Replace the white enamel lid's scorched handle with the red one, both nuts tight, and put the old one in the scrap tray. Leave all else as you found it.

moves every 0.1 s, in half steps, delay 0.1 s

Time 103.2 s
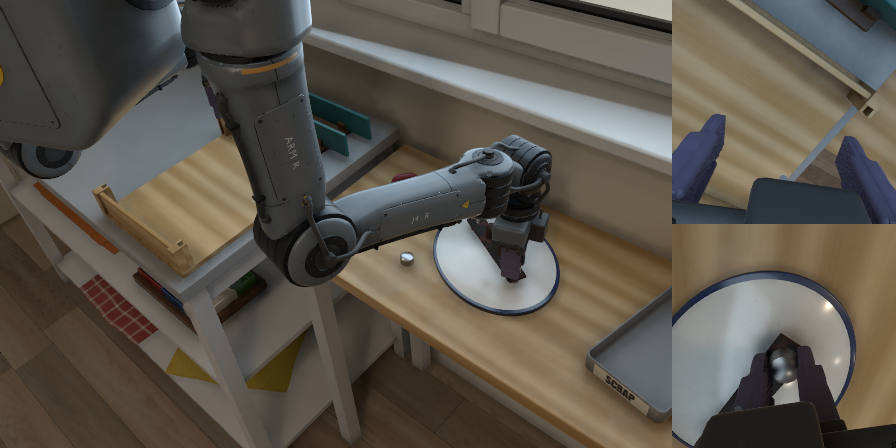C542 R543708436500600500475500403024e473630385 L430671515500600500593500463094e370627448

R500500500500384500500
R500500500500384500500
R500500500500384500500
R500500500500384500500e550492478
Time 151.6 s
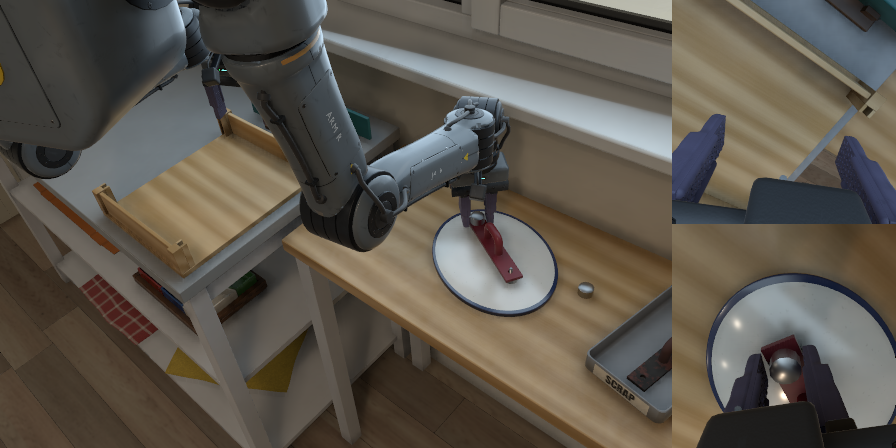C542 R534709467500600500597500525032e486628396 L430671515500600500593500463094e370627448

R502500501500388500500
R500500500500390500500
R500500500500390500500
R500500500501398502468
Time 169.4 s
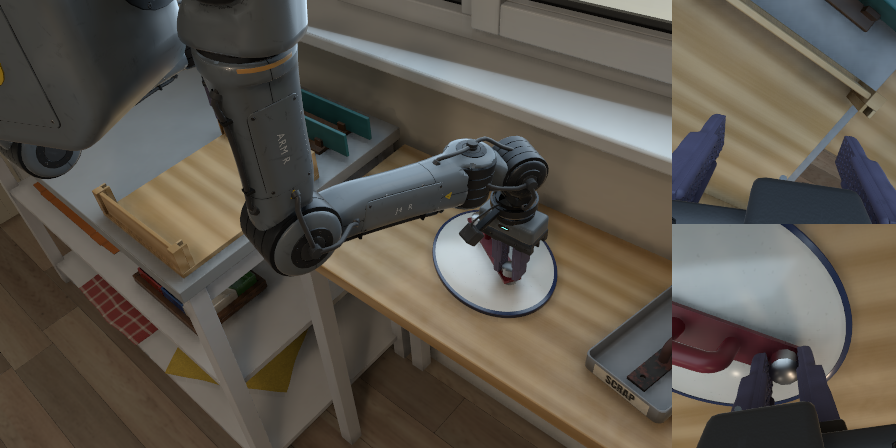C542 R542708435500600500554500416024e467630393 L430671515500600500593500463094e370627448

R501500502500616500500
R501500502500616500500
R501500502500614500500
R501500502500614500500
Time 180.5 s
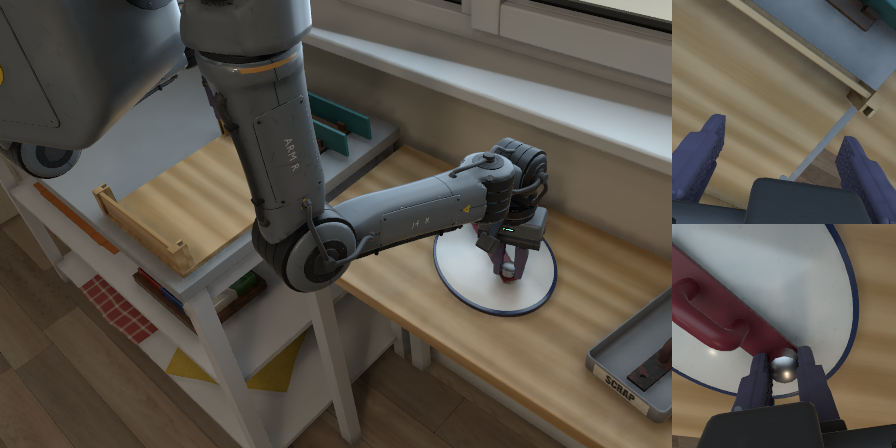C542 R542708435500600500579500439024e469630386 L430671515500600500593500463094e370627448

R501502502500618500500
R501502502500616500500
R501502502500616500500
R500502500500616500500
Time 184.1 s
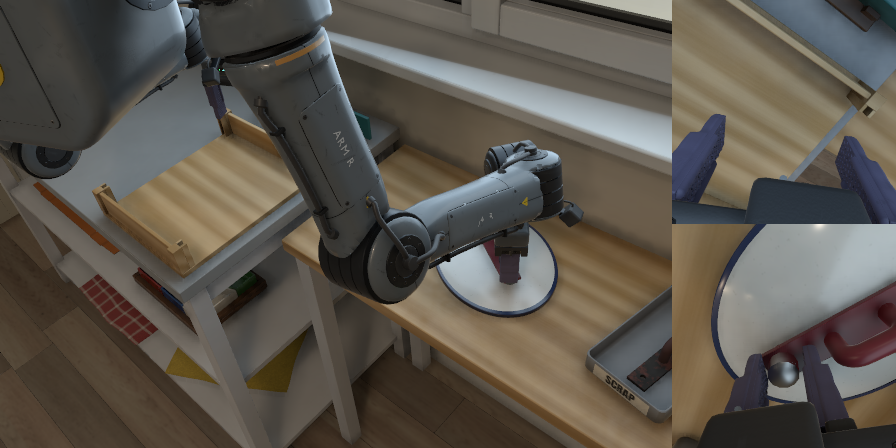C542 R542709436501600500494500600032e497624372 L430671515500600500593500463094e370627448

R500500500501480502500
hold
hold
hold
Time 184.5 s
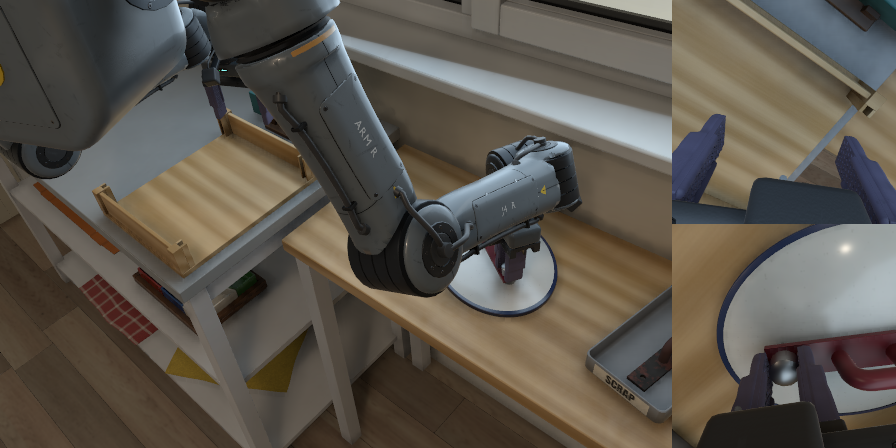C542 R542709435500600500475500597023e499623372 L430671515500600500593500463094e370627448

hold
hold
R501500502500546500500e465512509
R501500502500592500500
R499500502499604498500
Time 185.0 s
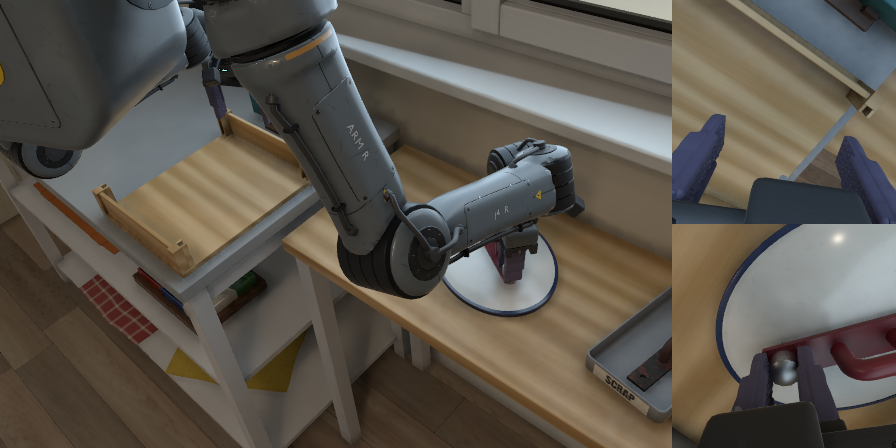C542 R542709435499600500510500600023e493626374 L430671515500600500593500463094e370627448

R500500500499606498500
R500500500500606500500
R500500500500606500500
R500500500500606500500
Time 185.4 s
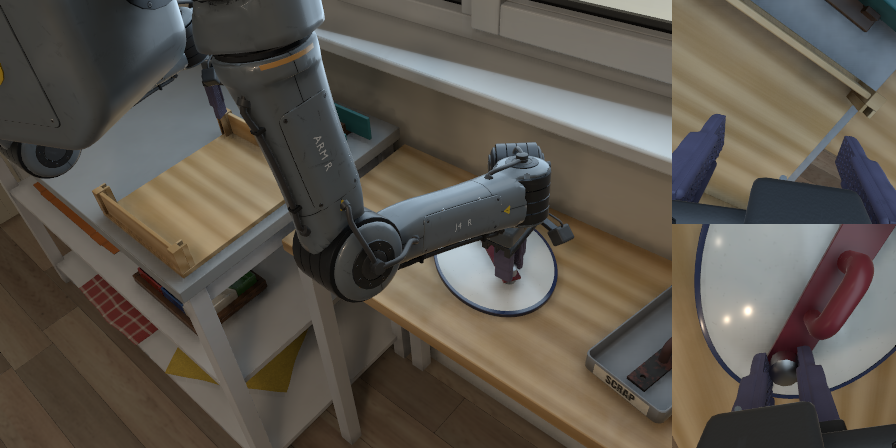C542 R542709436500600500579500562023e481629379 L430671515500600500593500463094e370627448

R500500500500606500500
R500500500500606500500
R498500501500608500500
R498502501500608500500
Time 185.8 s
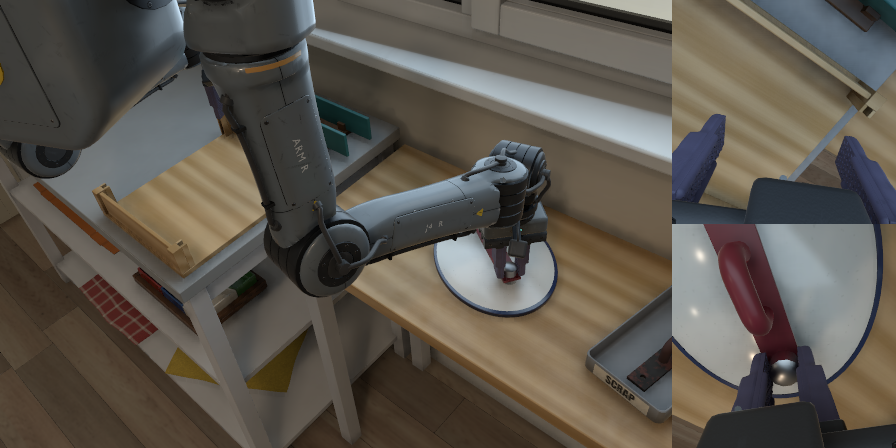C542 R542709435500600500599500485023e473630383 L430671515500600500593500463094e370627448

R498502501500606500500
R500502500500606500500
R498502501500606500500
R498502501500606500500
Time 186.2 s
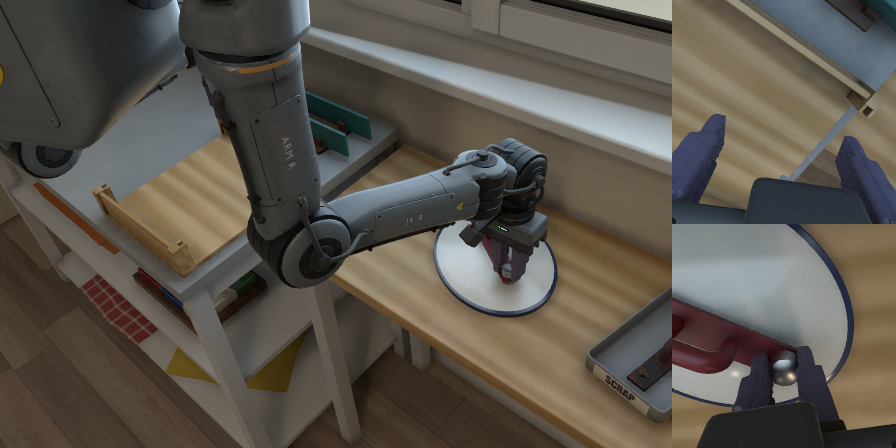C542 R542709435500600500557500418023e469630387 L430671515500600500593500463094e370627448

R499502502500606500500
R499502502500606500500
R499502502500606500500e491498544
R499502502500606500500
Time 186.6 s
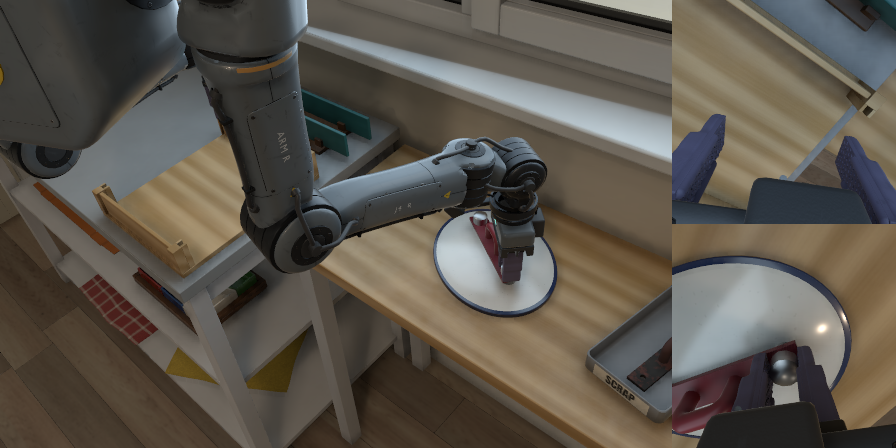C542 R542709435500600500479500402023e467629395 L430671515500600500593500463094e370627448

R499502502500606500500
R501502502500606500500
R501502502500606500500
R501502502500606500500
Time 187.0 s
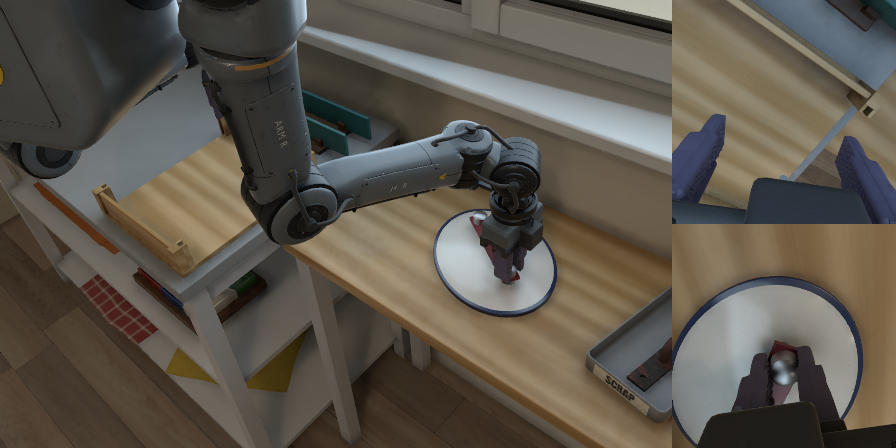C542 R542709435500600500415500448023e466628406 L430671515500600500593500463094e370627448

R501502502500600500500e498486554
R501502502500562500500
R500502500500522500500
hold
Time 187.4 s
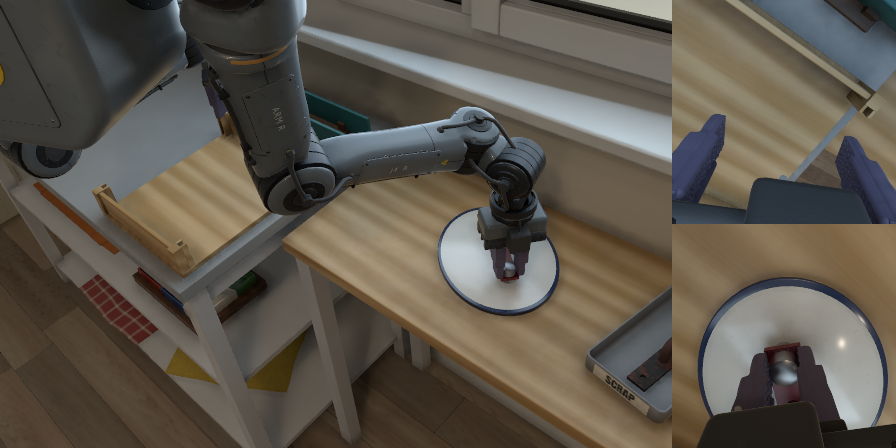C542 R542709436500600500400500491024e466626413 L430671515500600500593500463094e370627448

hold
R499502498500504500512
hold
hold
hold
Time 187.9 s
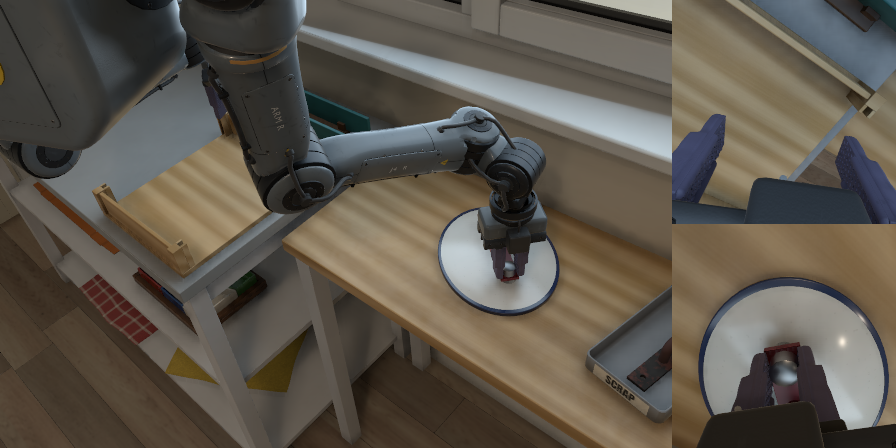C542 R542709436500600500400500492024e466626413 L430671515500600500593500463094e370627448

hold
hold
R502494501
R502468499
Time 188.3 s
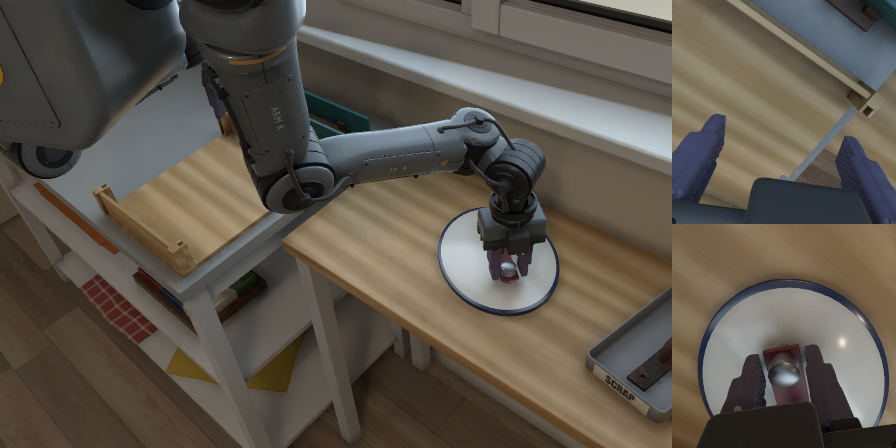C542 R541709435500600500400500493036e466626413 L430671515500600500593500463094e370627448

R502440501499498498500
R502428516499486498500e537518430
R500430537500470500500e563518404
R490458563499446502500e556508439
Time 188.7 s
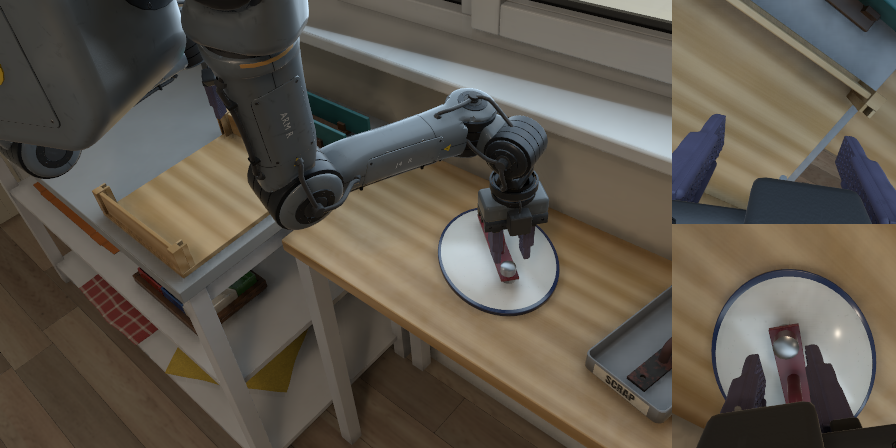C542 R542696438501600500401501486036e474629399 L430671515500600500593500463094e370627448

R485486589499426502500e531498500
R486498608501418502500
R491498604501418502500
R494498583500432500500
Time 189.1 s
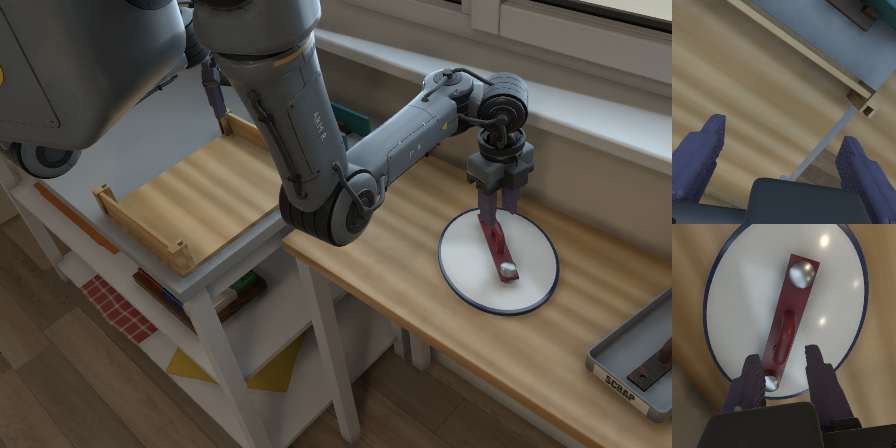C542 R539693458500600500423500436036e480628404 L430671515500600500593500463094e370627448

R495498559502450499500
R496500532502472501500
hold
hold
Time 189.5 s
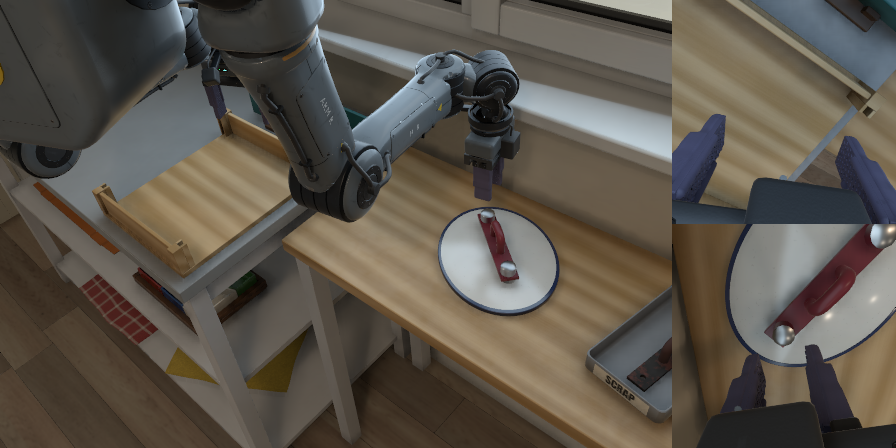C542 R539692469500600500447500415036e481627408 L430671515500600500593500463094e370627448

hold
hold
hold
R500524500
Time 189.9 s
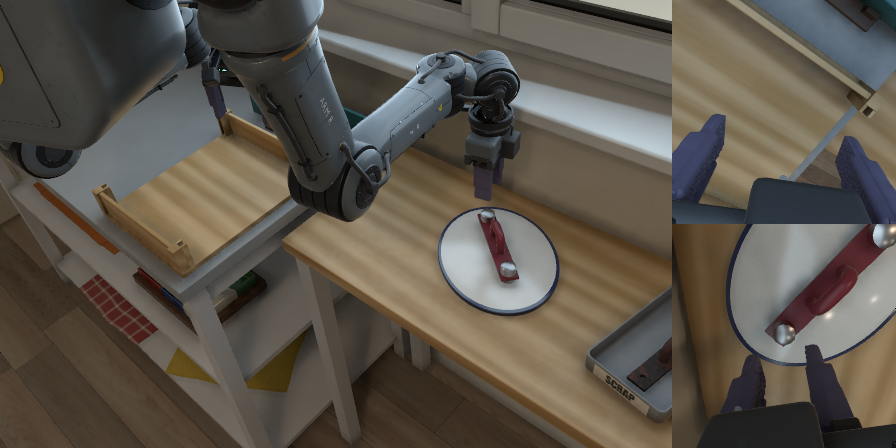C542 R539692469500600500447500415036e481627408 L430671515500600500593500463094e370627448

R500548500499500498500
R498556501
R500554500
R500546500
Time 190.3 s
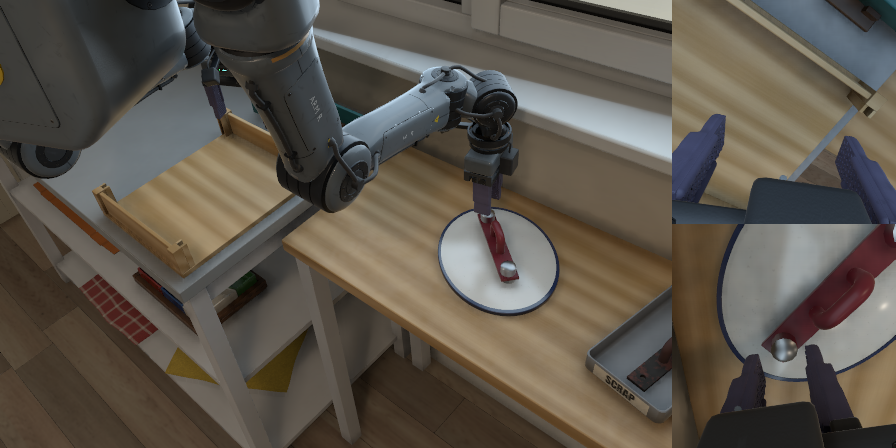C542 R539704469500600500447500415036e477625414 L430671515500600500593500463094e370627448

R500534500
R500518500
hold
hold
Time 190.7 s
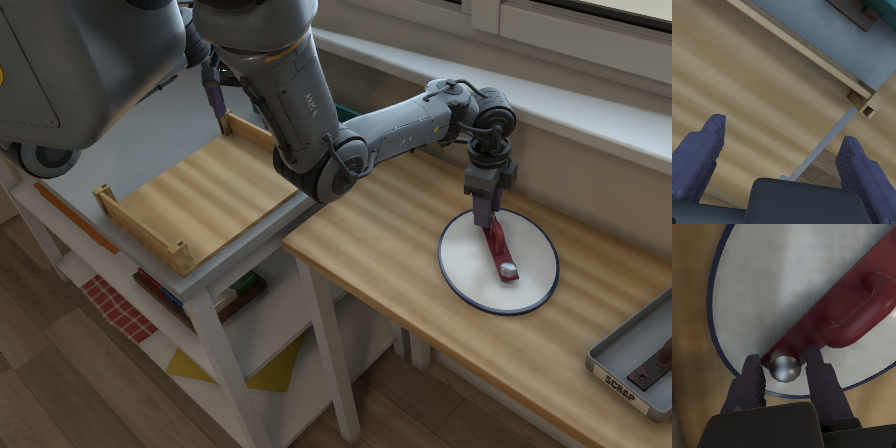C542 R539709469501600500447500415036e476625416 L430671515500600500593500463094e370627448

R500500500500500500464
hold
R500500500
hold
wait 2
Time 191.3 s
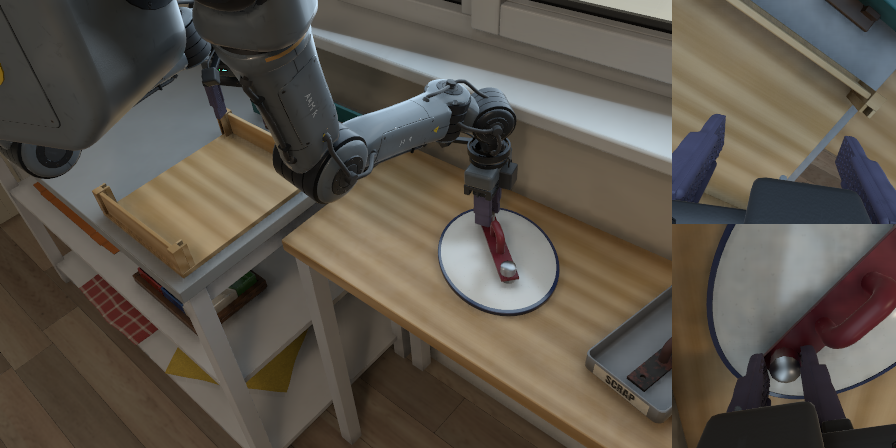C542 R539709469500600500447500415024e476625416 L430671515500600500593500463094e370627448

hold
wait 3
R500502500500512500500
R502504499500524500500
R499506498500532500500
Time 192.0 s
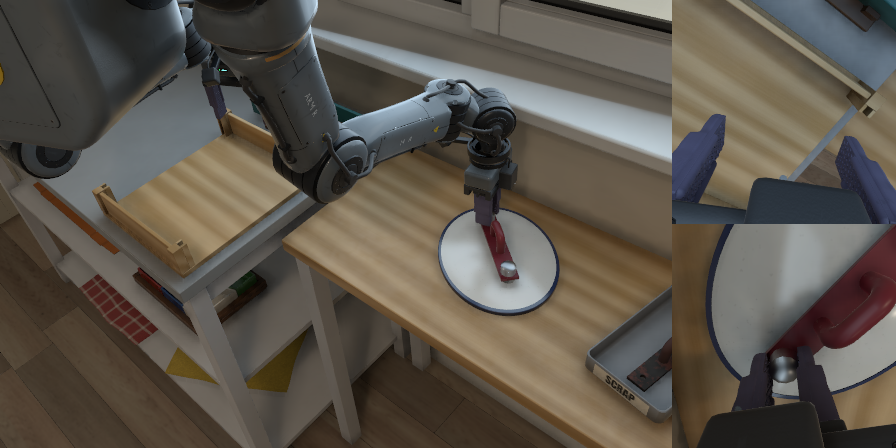C542 R539709469501600500443500418024e476624417 L430671515500600500593500463094e370627448

R499506498500536500500
R498504499501524502500
R498504499501510502500
hold
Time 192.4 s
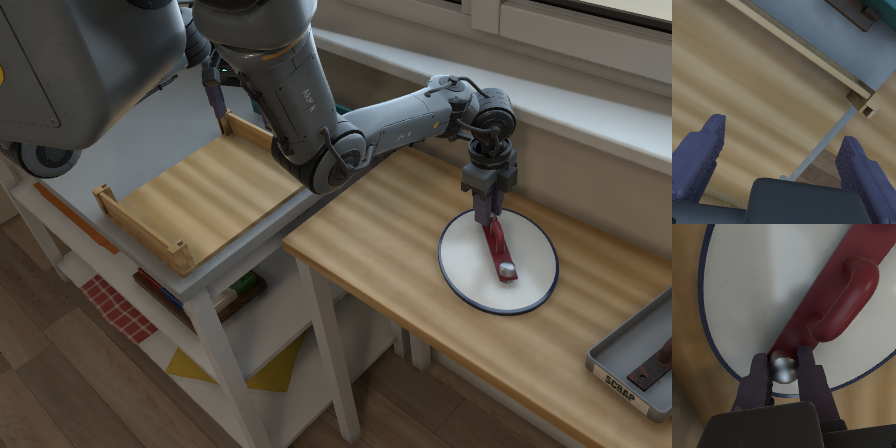C542 R539709469500600500429500430024e476624419 L430671515500600500593500463094e370627448

hold
R498504499500502500512
hold
hold
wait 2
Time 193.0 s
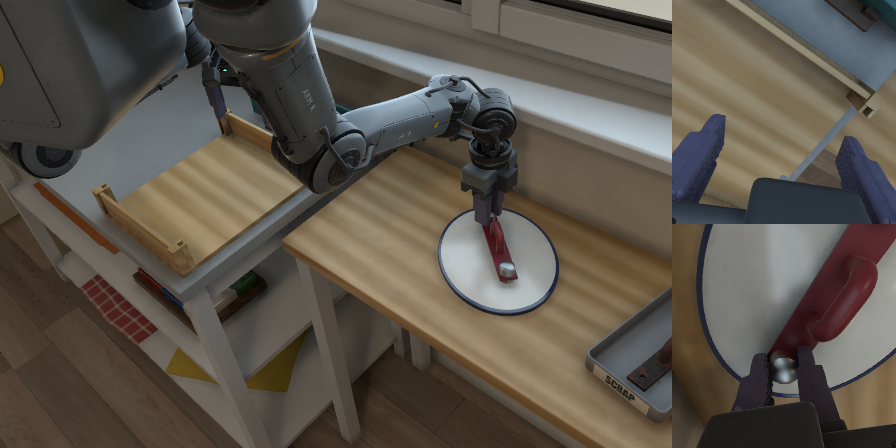C542 R539709469500600500428500430034e476624419 L430671515500600500593500463094e370627448

hold
R501484502
R500458500
R501438498
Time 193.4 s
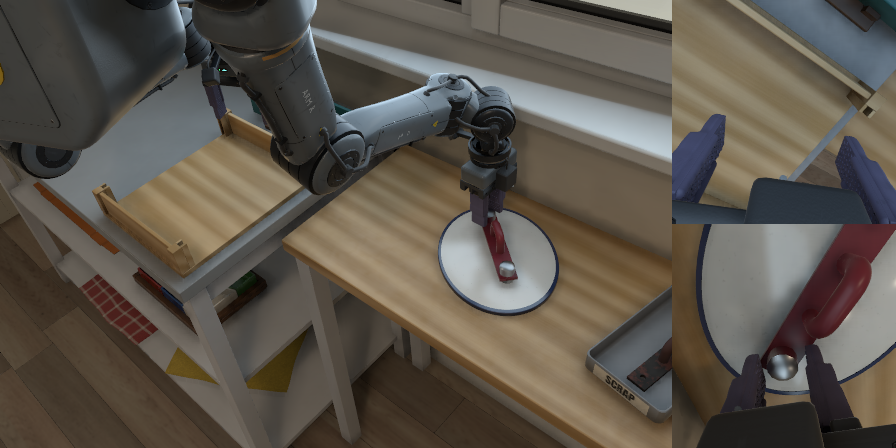C542 R539705469500600500428500431036e475624418 L430671515500600500593500463094e370627448

R499426496498498501500
R488430480498488501540
R472446458500470500540
R456466437500458500540
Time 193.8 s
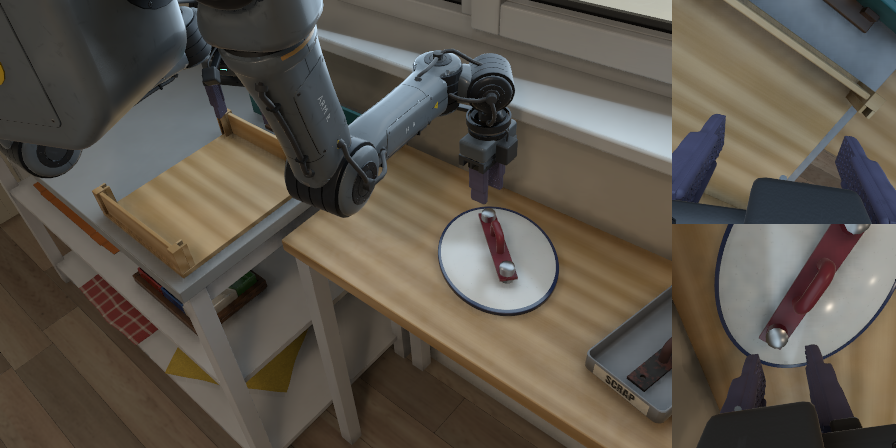C542 R536690464501600500436501423036e480628404 L431671515500600500593500463094e370627448

R449480427499452502540
R453486434499452502540
R462490446500460500540
R475494463500474500534
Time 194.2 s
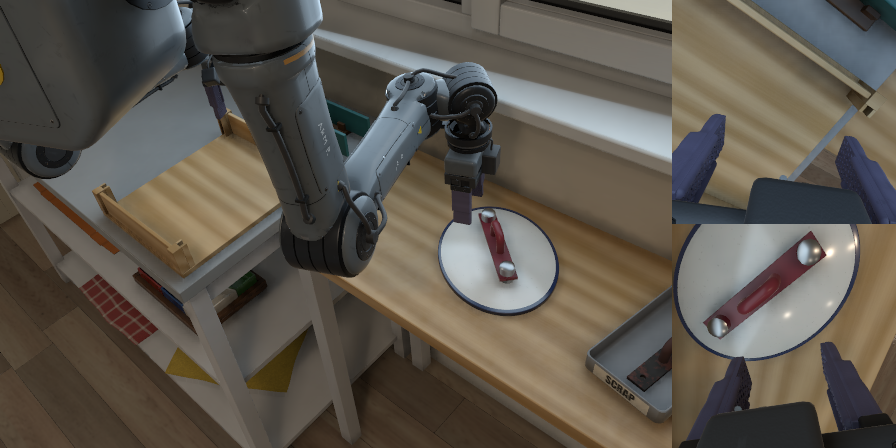C542 R526686450501600500466501406074e477629383 L430671515500600500593500463094e370627448

R489498484
hold
hold
hold
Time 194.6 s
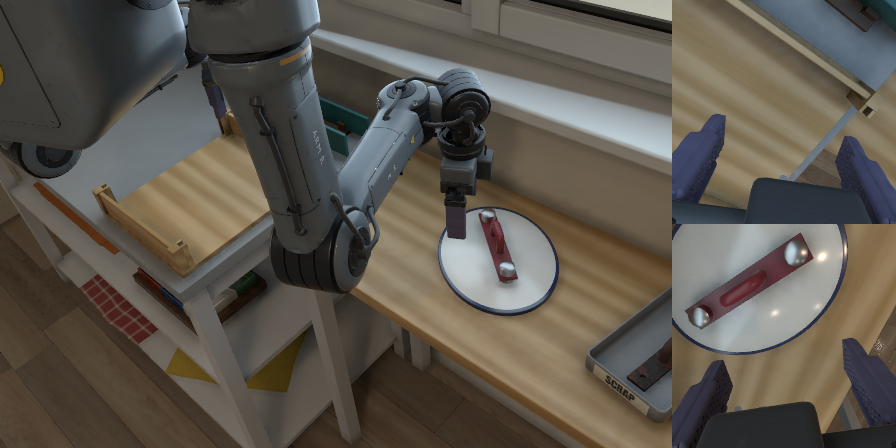C542 R525686448501600500470500405094e476629381 L430671515500600500593500463094e370627448

hold
hold
hold
hold
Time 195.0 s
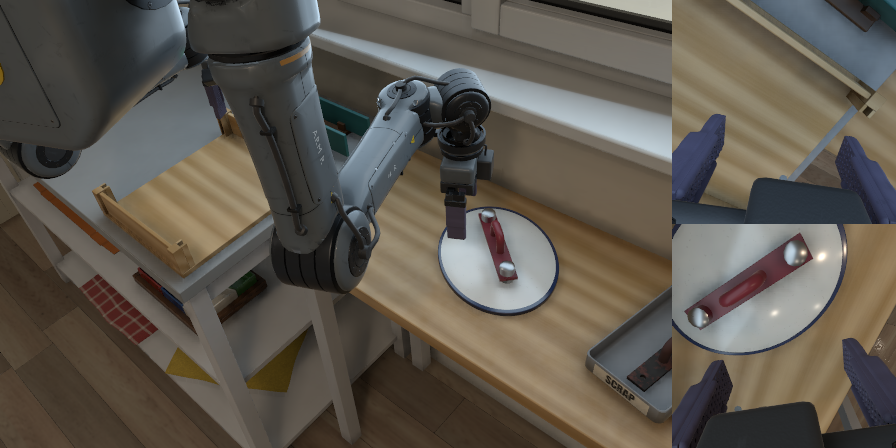C542 R525686448500600500470500405094e476629381 L430671515500600500593500463094e370627448

hold
hold
hold
hold
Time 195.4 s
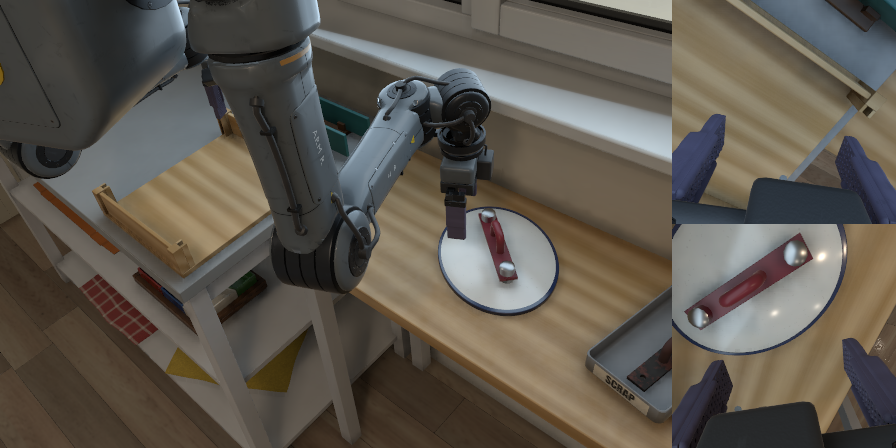C542 R525686448500600500470500405094e476629381 L430671515500600500593500463094e370627448

done
